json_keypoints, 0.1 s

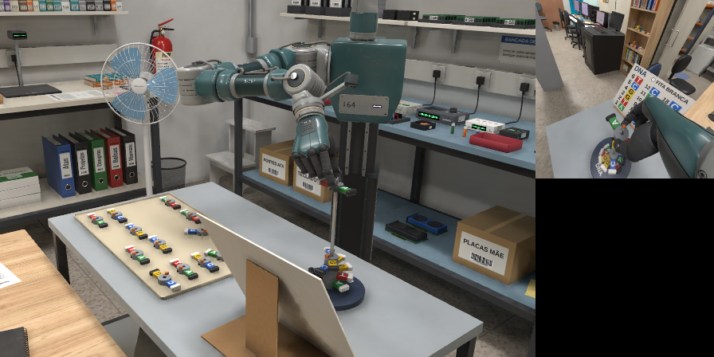R 574 1 1100, 3 42 -91, 100 -6 0, 13, tips 16 27 124, 16 66 125, 6 45 63, -10 42 56, -22 41 51. Base. Camera 1581 106 1457, -92 -22 -33, -24 97 2
{"arm": {"points": [570.1, -49.3, 1208.9, 557.2, 2.3, 1100.1, 590.3, 0.3, 1100.3], "thumb": [15.8, 27.2, 124.4], "index": [16.1, 65.6, 125.4], "middle": [6.2, 45.0, 62.8], "ring": [-10.0, 42.5, 56.0], "little": [-21.8, 41.5, 50.8]}, "base": [0.0, 0.0, 0.000]}

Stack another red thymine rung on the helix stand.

{"arm": {"points": [571.0, -49.0, 1199.5, 564.6, 2.2, 1090.7, 584.5, 0.9, 1090.8], "thumb": [16.2, 39.6, 121.3], "index": [17.4, 53.7, 122.1], "middle": [6.2, 44.6, 62.8], "ring": [-10.1, 42.7, 55.8], "little": [-21.3, 41.1, 51.1]}}
